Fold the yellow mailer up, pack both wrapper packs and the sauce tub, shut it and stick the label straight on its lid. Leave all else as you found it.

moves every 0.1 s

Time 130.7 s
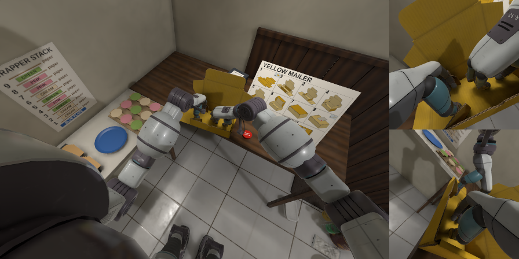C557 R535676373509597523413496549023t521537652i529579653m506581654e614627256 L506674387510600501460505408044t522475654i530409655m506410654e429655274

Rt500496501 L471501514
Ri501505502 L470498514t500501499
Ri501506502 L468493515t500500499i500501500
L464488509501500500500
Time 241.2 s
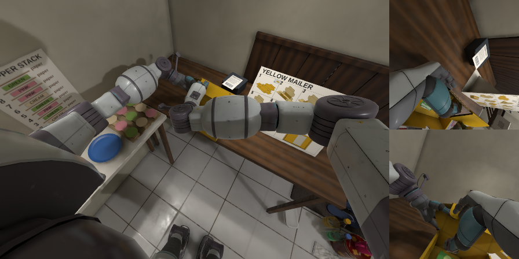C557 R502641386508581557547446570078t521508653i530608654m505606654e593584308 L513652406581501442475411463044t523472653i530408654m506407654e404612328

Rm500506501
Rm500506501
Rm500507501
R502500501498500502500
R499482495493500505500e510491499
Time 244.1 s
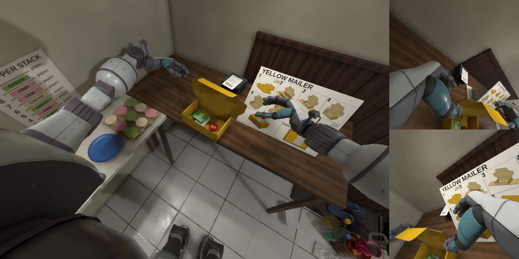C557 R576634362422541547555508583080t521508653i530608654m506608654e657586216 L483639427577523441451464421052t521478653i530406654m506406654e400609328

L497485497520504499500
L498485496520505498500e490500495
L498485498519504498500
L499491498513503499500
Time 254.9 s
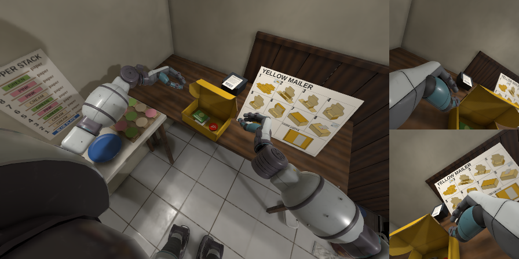C557 R555643353449547572582501558012t521541653i530574654m506575654e633623209 L482643410583546469466499406013t521459653i530425655m506425654e387628297

R520502510497478499500e540452504 L504502520501521503500
R521502515497480499500e535453512 L509503522501520504500
R517502529498485499500e523466525 L523503522500515503500
R511501540499490499500e509481536 L535502520500509502500
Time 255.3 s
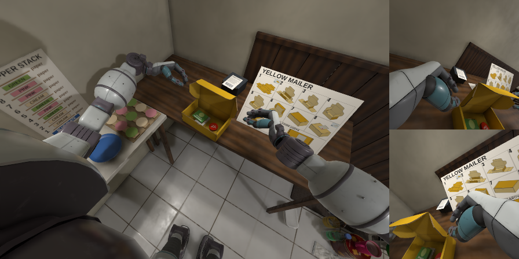C557 R562644358433550555564502577012t521541653i530574654m506575654e646607214 L486643417571549449442499418013t521459653i530425655m506425654e400622316

R505501532e502492528 L529503511500504502500
L512499505
R499499501500500500500
hold
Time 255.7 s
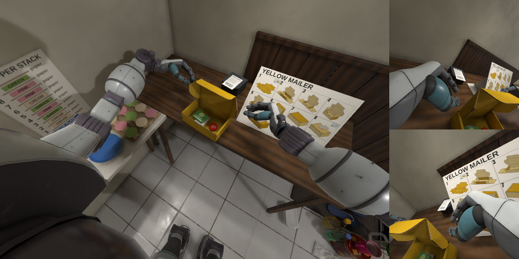C557 R563644366431550552561502579012t521541653i530574654m506575654e647605221 L493644420568550446439498421013t521459653i530425655m506425654e406620322

hold
hold
L501502501500500500500
R502502502 L501502501
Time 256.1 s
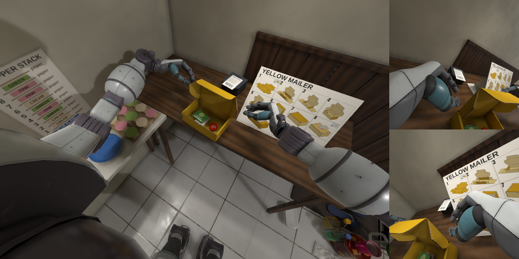C557 R563644366431550552561502579012t521541653i530574654m506575654e647605221 L493644420568550447439498421013t521459653i530425655m506425654e406621321

L500501501
L500501501
hold
hold
hold
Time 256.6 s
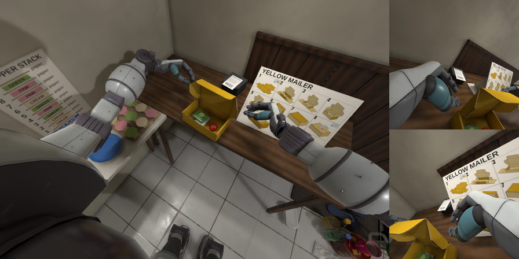C557 R563644366431550552561502579012t521541653i530574654m506575654e647605221 L493644420568550447439498421013t521459653i530425655m506425654e407620322

R495500507499501500500t500496500i500504500m500504500 L511500499500501500500t500502500i500498500m500498501
R489499514t500493500i500508500m500507500 L520500497499502500500t500505500i500495500m500494501
R483499513499501501500t500490500i500510500m500510500 L522500492t500509500i500491500m500491500
R481500507t500489500i500511500m500511500 L513501486t500511500i500490500m500490500
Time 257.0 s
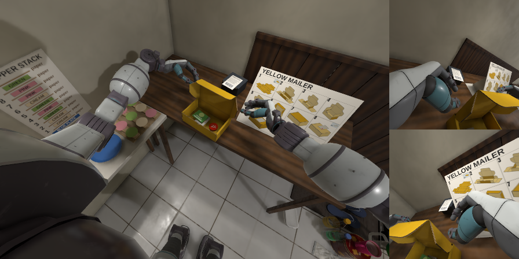C557 R560644370431550552562503579026t521535653i530581654m506581654e644608226 L499644419567550445438497422023t521463654i530420655m506420655e410621323

R479499499500501500500i500508500 L505500479500500501500t500510500i500490500m500491500
R477498497e491510507 L502498477m500494500
R477499499 L504498478
R478500506t500498501 L511501480t501502500
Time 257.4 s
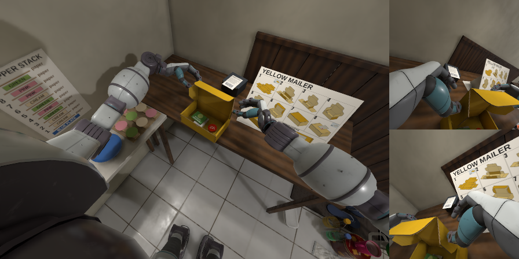C557 R551643371431550553562503578041t520528653i530589654m506589654e641612229 L501644411567551445438497422041t520473653i530411655m506411655e405624317

R480501512t501498501 L516502483
R483501515 L518501486
R489501510 L513500492
R495500504t502499500 L506500496500500499500t502501500
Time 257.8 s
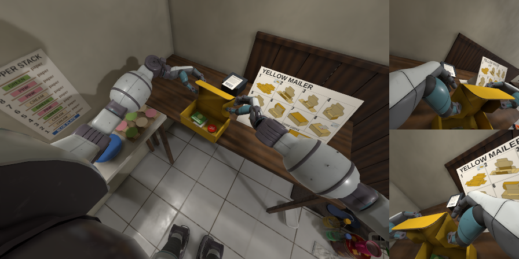C557 R544644375431550552562503578042t520526653i530589654m506589654e636616234 L507644405566550445438497422042t520474653i530411655m506411655e405627314

L501500499
Rt503500500
Lt502500500
hold
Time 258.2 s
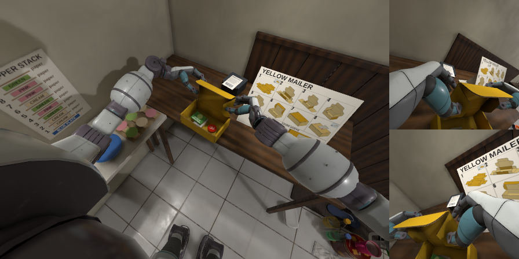C557 R544644375431550553562503578043t521526653i530589654m506589654e636616235 L507644405567550445438497422043t521474653i530411655m506411655e405627314

hold
Lt502499500
R498500501t501500500i500497500m500497500 L502500499t501500500i500504500m500504500
R497500504t500501500i500496500m500496500 L505500498t500501500i500506500m500505500
R496500506t499500500i500496500m500496500 L507500498i500506500m500505500
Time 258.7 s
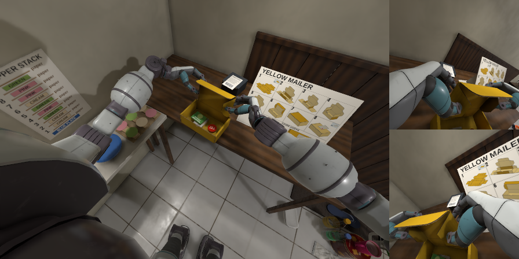C557 R544644375431550553562503578040t521526653i530587654m506587654e636616235 L507644405567550445438497422040t521474653i530414655m506414655e406627314

R496500507t501500500i500496500m500496500e498499509 L507500498i500506500m500505500
R496500507t501500500i500496500m500496500 L507500498i500506500m500505500
R496499507t501500500i500496500m500496500 L508500497i500506500m500505500
R496500507i500496500m500496500 L508499498i500506500m500506500
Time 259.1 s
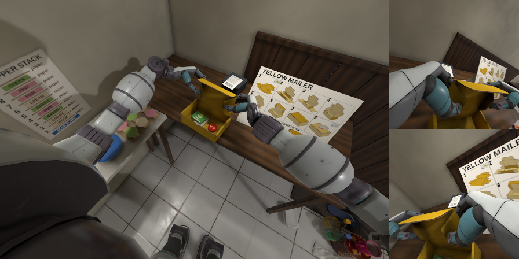C557 R542643378431550553562503578035t521526653i530582654m506582654e635616238 L510644404567550445438497422034t521475653i530421655m506420655e406628314

R496500507i500496500m500496500 L508499498i500506500m500506500
R494500503503500498500i500501500m500496500 L504500495503500497500i500502499m500506499
R492501495508500493500m500496500 L498501491508500493500m500506499
R490503488513500489500m500496500 L492502487513500490500m500505500
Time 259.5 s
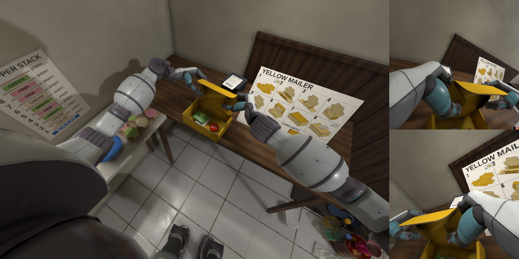C557 R540644379433550555562497579033t521526653i530581654m506577654e632618238 L512644402569550447438503422030t521476653i530424654m506427654e407630311

R489502486515501488500t500502500i500500501m500501500 L490502486515500488500t501497500m500499500
R489503487516501488500t500508499i500496499m500499499e481527477 L490504486515500488500t501490499i500504499m500500499
R489505488516500489500t501515498i500491498m500497498 L490506487515500488500t501484498i500508498m500502498
R490507489516500489500t501517497i500489497m500494498 L490507488515500488500t501483497i500512497m501505498
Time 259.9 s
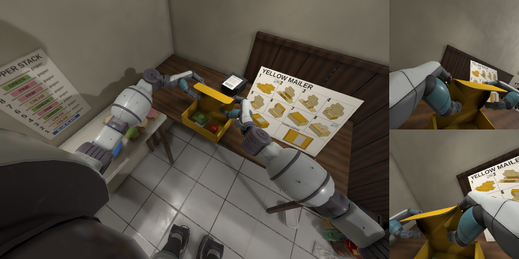C557 R537644374441548565559471575027t522531653i530579654m506577654e625628230 L508645398576549458440529425023t522470653i530425654m506428654e407638300

R491508489516500489500 L490508489515500487500i500511497
R491509488516500488500t500509498i500490497m500495499e473526474 L491509489515500487500t499490498i499512496m500505499
R491509488516500488500t499506499i499491498m500496500e473524475 L491510489515500488500i499511497m500504500
R492511489516500488500t499505499i499491498m500496500e472523476 L491511490515500488500m500504500
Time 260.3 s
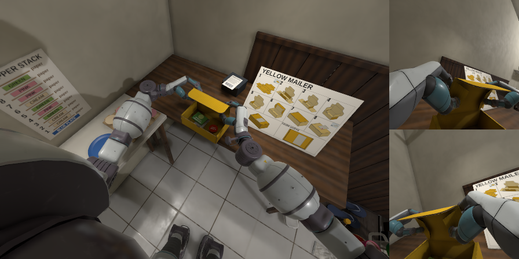C557 R533647370449543575552447566009t523542651i530572653m506570652e616638220 L505647394584543468448554434005t523459651i529433653m506434652e412645290

R492513490515500488500t499506499m500497500 L492513490514501488500t498494499i500509498m500503500
R494511493512500491500t499506499i500492498m500496500 L494511493511501490500t498493498i500509497m500503499
R497507497t499506499i500492498m500496499 L498507497506501495500i500509497m500503499
R499504500502500499500t499507499i500492498m500495499 Lt498492498i500510497m500504500
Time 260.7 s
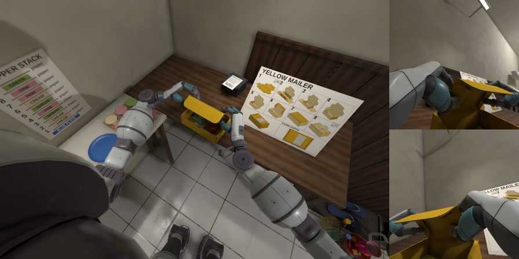C557 R531650367454536581545431557004t522544651i529569653m506567653e608644214 L502650391590536474456569443002t522458651i530435653m506437652e418649285

Rt499508498i500491498
Rm501495499 L501502501500500500500t498490498i500510497m500504499
Rt499510497i500491497m501494498 Lt498489497i499510496m500504498
Lt498488497m500504498
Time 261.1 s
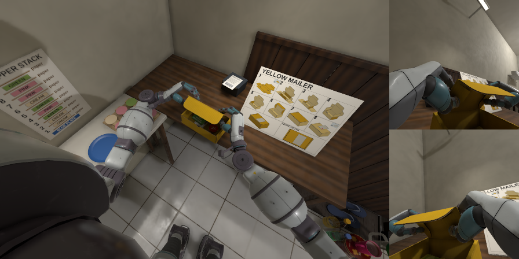C557 R531650367454536581545431556003t522544652i530568654m506566654e608644214 L502650391590536474456570444001t522459652i530436654m506438653e418649285

hold
R500502502t499508498i500494498m500496498
R503502500t500503499i500498499m500499499
R506502498t500499500i500501500m500501500
R509502496
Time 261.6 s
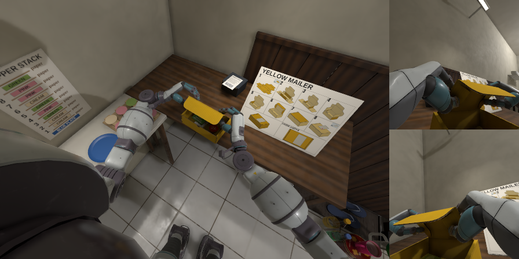C557 R532650366454536581545431557005t523543652i530569654m506567654e609643213 L502650391590536474456570444001t522459652i529436653m505438653e419649285

R511501493t500499500i500501500m500501500
R514500491 Lt498489497m501505498
R516500489t500498500i500502500m500503500
R518499487t499493500i500509500m500509500
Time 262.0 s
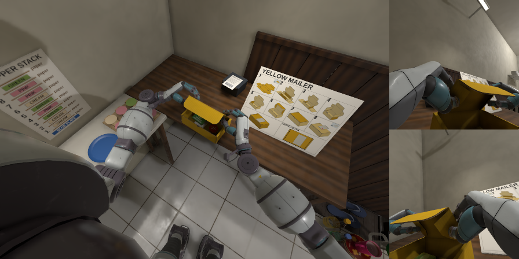C557 R537650363454536581545431557010t522540652i530571654m506569654e612641209 L502650391590536474456570444001t522459652i529436654m506438653e418649285

R521498485t499487500i500515500m500515500
R525495482t499485500i500515500m500516500
R526492480t500487500i500512500m500514500e523482480
R515485484495502500500t500489501i500510501m500512501e518485486
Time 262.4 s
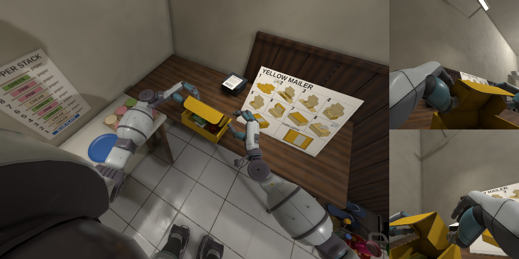C557 R546648356454536581545431557042t521525652i530588654m506587654e620636201 L502650391590536474456570444001t522459652i529436654m506438653e418649285

R501479491490504501500t500490501i500510501m500511501e515488498 Lt497489497m500506497
R491477494487505501500m500508500e519485513
R489477494484506500500t500498500i500504500e524480524
R489477493481507500500t500501500e521481530
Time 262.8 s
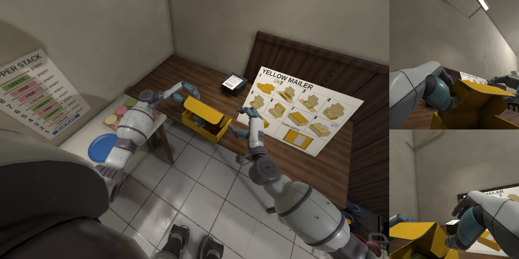C557 R546640352459548577550441564062t521515653i530597655m506598655e627630204 L503650391590536474456570444001t522459652i529436653m505438653e419649285

R488479493479507500500t500502500e514485533
R488481494479506500500e507490536
R488482496479505500500e502493540
R489485498478505500500e498496544
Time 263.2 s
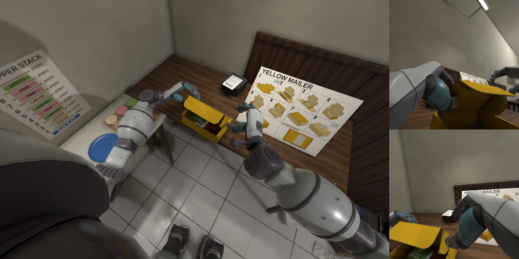C557 R541633349464568564556461573061t521517653i530598655m506599654e631626218 L503650391590536474456570444001t521459652i529436654m505438653e419649285

R491489502478504499500e494496548 Lt496489496m501507496
R492492507479502498500e491496550
R490495512479501497500e487495554
R488496515478501497500
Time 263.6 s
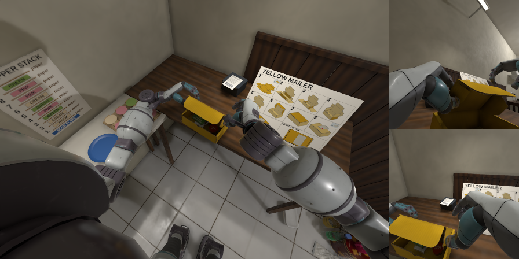C557 R538631350468584543558482579060t521517653i530598655m506599654e627624237 L502650391590536474456570444001t521459652i529436653m505439653e418649285

R485496518478501497500e481488563
R483498520478500496500e479484564
R482497522479500496500e474484562
R480498523479500496500e467487559
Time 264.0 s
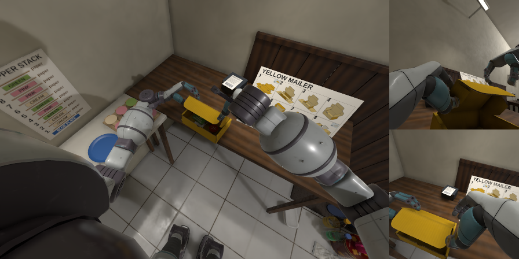C557 R531630356472595517558503581060t521517653i530598655m506599654e619619261 L503650391590536474456570444001t521459652i529436653m506439653e418649285

R476498526479500496500e461487558
R472500528480499496500e457486556
R468503529485499497500e457488547
R467510525490500498500e462493534
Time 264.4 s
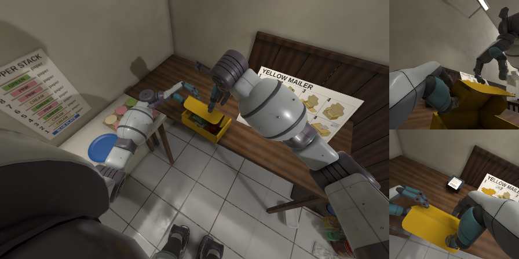C557 R521630365476597491558522578060t521517653i530598655m506599654e603614282 L503650391590536474456570444001t521459652i529436653m506439653e419649285

R473517516e474499518 Lt495490497i500509497m501507496
R482522508500500499500e491499507
R491521501503500498500e503497501
R496515499505500498500e507495500
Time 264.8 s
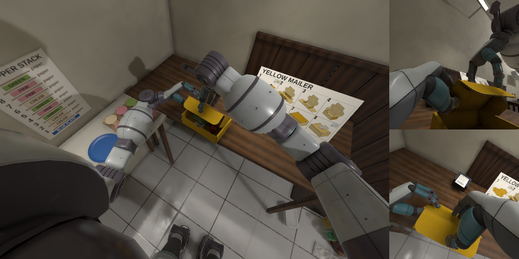C557 R512638369479597487559523578060t521517653i530598655m506599654e596613288 L502650391590536474456570444001t520460652i530437654m506439653e419649285

R498508498e506497498
hold
Rm500499500
hold
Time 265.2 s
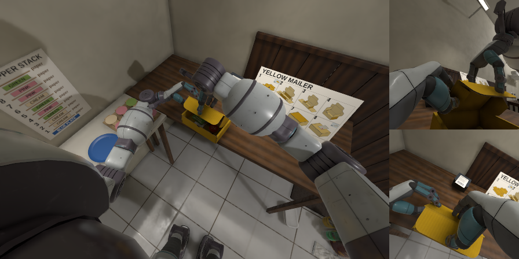C557 R512640369480597491559520578061t521517653i530598655m506599654e598612288 L502650391590536474456570444001t520460652i530437654m506439653e419649285

Lt497489497i500507497
L499502502t498495499i500503499m500503498
L496502504t500501500i499500500m500499500
L493502506i500499500
L491502508m500499500
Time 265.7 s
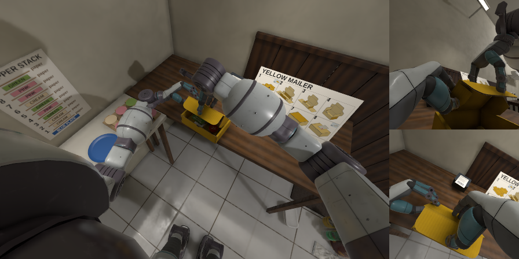C557 R512640369480597491559520578061t521517653i530598655m506599654e598612287 L501651392590536474455570444006t520463653i530435654m506437653e418649286

Rm500499500 L488501509t500500499i500500499
L485500511t500500499i500499499m500499499
L482500513t500504500i500494500m500494500
Rt500501500 L481499514t501508500i500485500m500486500
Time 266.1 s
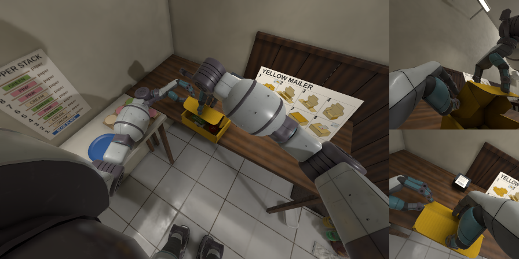C557 R512640369480597491559520578061t521517653i530598655m506599654e598612287 L495651397590536474456570444012t520465652i530431654m506433653e417647289

Rm500498500 L478497517t501510501i500482501m500484501e490489517
L474495520t501509501i500485501m500483501e489487520
L476495522497501504500
Rt501501500 L486499519491501509500t500501500
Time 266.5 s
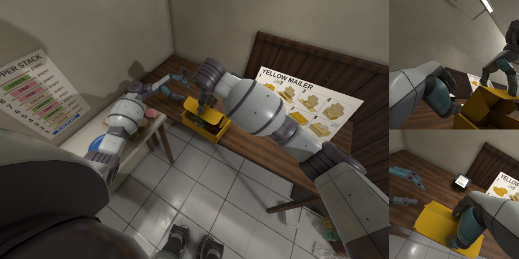C557 R512640369480597491559520578060t521517653i530598655m506598654e598612287 L486649404588538472453567442040t521475653i530414655m506415654e413642297

L497501517486501513500t500499500
L503503515485501514500t500497500
L505503514485501515500
L506504514486502515500t500497500
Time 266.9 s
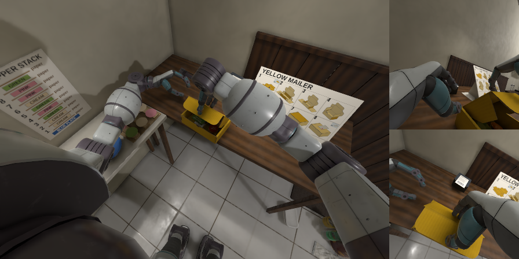C557 R512640369480597491559520578060t522517653i530598655m506598654e598612287 L486651410579547461441543432038t521472653i530414655m506414654e408635305

L508504514486503515500
L509506515486505514500
L513509514486506514500
L518512513487508514500
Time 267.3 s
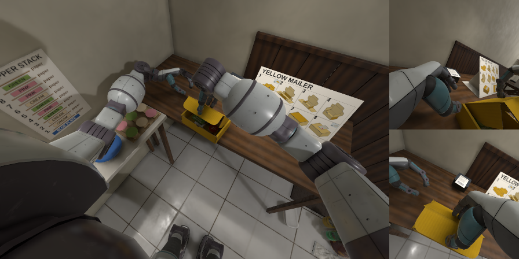C557 R512640369480597491559520578060t522517653i530598655m506598654e598612287 L490654415566551445430517431036t521471653i530414655m506414654e410626318

Rt500501499 L527517510489510514500
L536522506490510515500
L545528501490510515500
Rt500501500 L550531498490511515500
